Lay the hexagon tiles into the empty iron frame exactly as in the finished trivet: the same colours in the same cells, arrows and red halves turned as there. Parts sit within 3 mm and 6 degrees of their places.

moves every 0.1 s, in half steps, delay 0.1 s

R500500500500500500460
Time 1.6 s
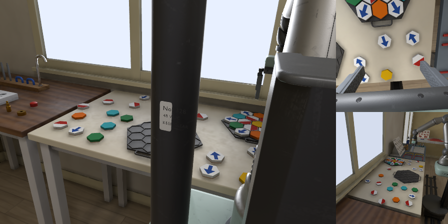C523 R585558426500600500593500463110e557458351

R513512499500500500460
R533530496500500500462
R546556495500498500500
R548578495
R546592495
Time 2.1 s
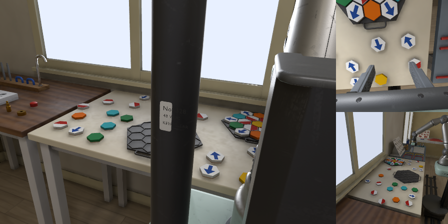C523 R593567425500600500593500464067e560459355

R543596494500498500500
R541596493
R541596493
R538584497
R532566497500498500500
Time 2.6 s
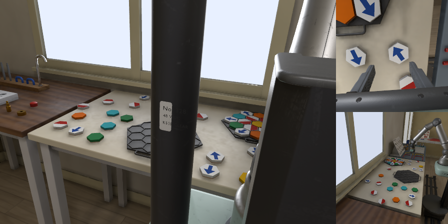C523 R604594424500600500594500465067e572468369

R521542498
hold
R500502500
hold
hold
R500514500
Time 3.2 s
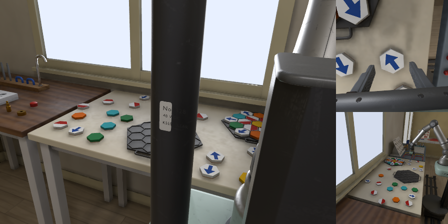C523 R608601423500600500594500466067e578473375

R500538500
R500542500
R500526500
R500510500
R500504500
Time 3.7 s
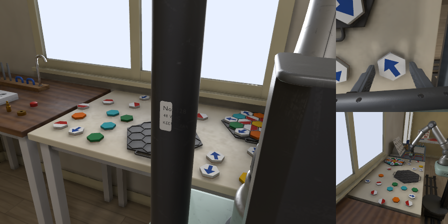C523 R608609423500600500594500466067e580477379

R500502500502500499477
R500500500
hold
hold
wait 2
R499470507500502500500
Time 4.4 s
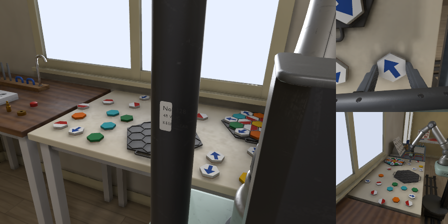C523 R608609423500600500594500466053e580477379

R497444519
R492448552498502501500
R490466583498504501500
R489486585
R490498568
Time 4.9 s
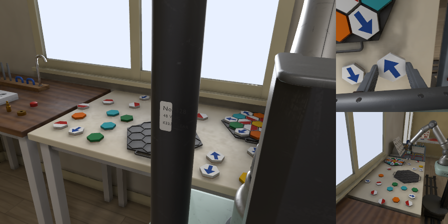C523 R607599434500600500593500464053e576475379

R495504539502502499500
hold
hold
hold
hold
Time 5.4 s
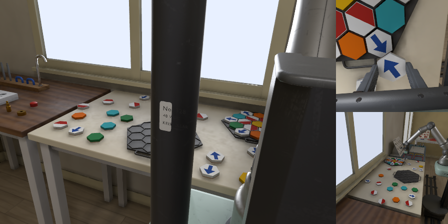C523 R605599443500600500593500463053e575479384

B500504500
B500512500
B500522500
B500530500
B500538500
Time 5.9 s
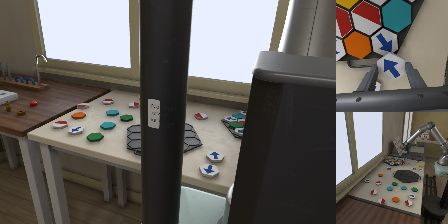C523 R601599445500600500593500463053e571479386

B500545500
B500551500
B500556500
B500561500
B500564500
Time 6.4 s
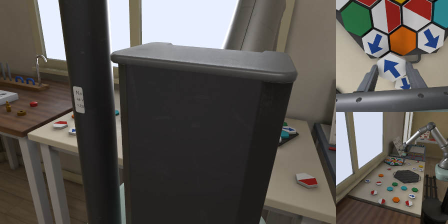C523 R577599455500600500593500463053e547479395

B500567500
B500569500
B500569500
B500568500
B500566500
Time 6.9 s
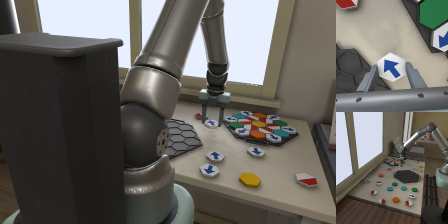C523 R542599468500600500593500463053e512479409

B500563500
B500559500
B500554500
B500548500
B500541500
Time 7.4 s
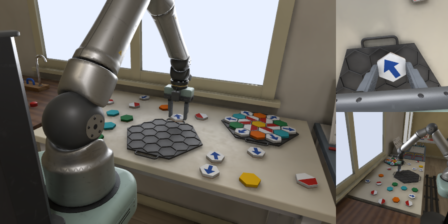C523 R510599481500600500593500463053e480479421

B500534500
B500526500
B500518500
B500510500
hold
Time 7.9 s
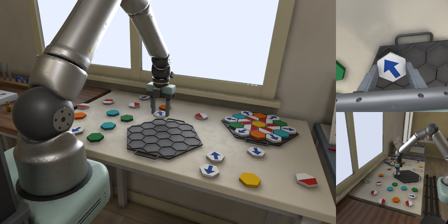C523 R494599487500600500593500463053e464479428

hold
hold
hold
hold
R500526500
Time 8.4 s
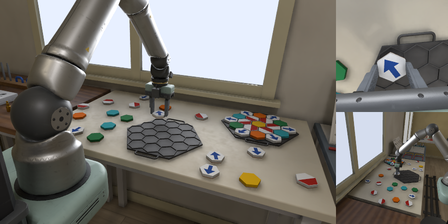C523 R494599487500600500593500463053e464479428

R502548499500498500500
R502540499
R500518500500500500515
R498506501
hold
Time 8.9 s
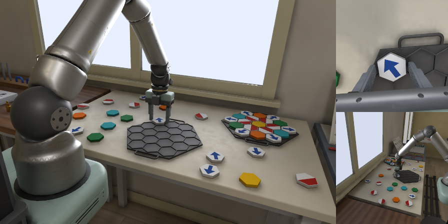C523 R494607487500600500593500463068e466483432

hold
hold
hold
R497470503500504500500
R488444512500508500500
R460446533500510500500
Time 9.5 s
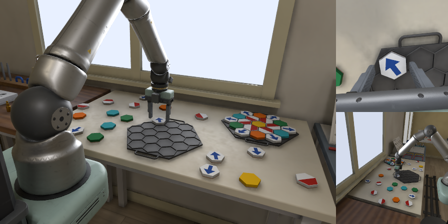C523 R493602488500600500592500461068e465481431

R435466556500508500500
R423482568500506500500
R420490567500506500500
R418496568500506500500
R419498570500506500500
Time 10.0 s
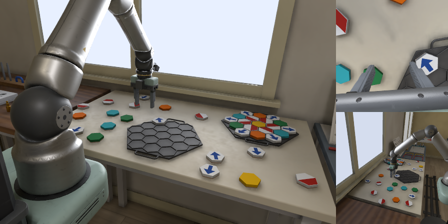C523 R474595504500600500589500455068e454481434

R419502570500506500500
R418504568500506500500
R418506568500506500500
R421508569500506500500
R421510569502506499500
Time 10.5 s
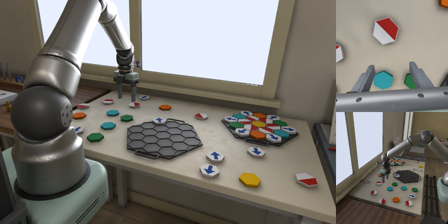C523 R452596523500600499586499450068e443490445

R421512569503506501500
R421514569501506502500
R424518566500506500500
R434518555502504499500
R450516541502504499500
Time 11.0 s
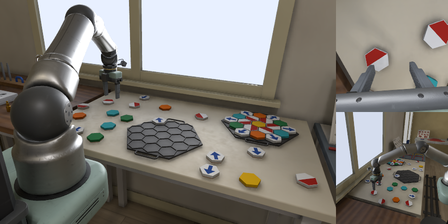C523 R430600542500600499583499445068e432507456

R475510524
R491504508
hold
hold
hold
hold
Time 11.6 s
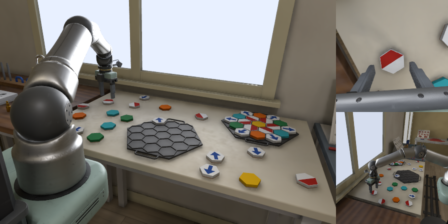C523 R425602546500600500583500444068e428516460

R502500499
hold
R503500501
hold
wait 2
R500522500
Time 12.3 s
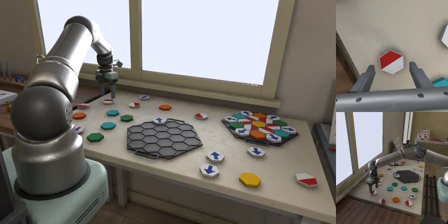C523 R426602546500600500583500444068e429516460

R500544500
R500540500
R500518500
R499506498
hold
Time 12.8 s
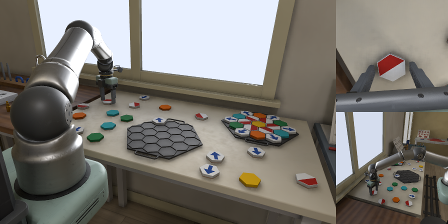C523 R426609546500600500583500444068e429519461

hold
R500500500500500500477
hold
hold
hold
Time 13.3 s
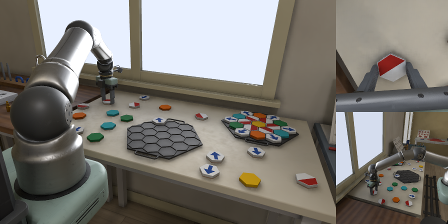C523 R426609546500600500583500444053e429519461

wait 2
R505472496500494500500
R512444488500490500500
R534440463501492502500
R558458438498494501500
R570472426498496501500
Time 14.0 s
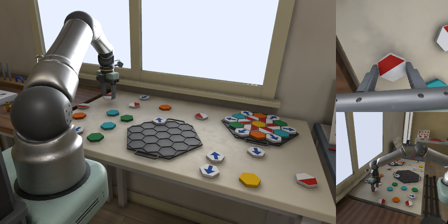C523 R429600542500600500585500448053e431509457

R571482423500496500500
R573488422500496500500
R573490422498496501500
R572494421497496499500
R572496421499496498500
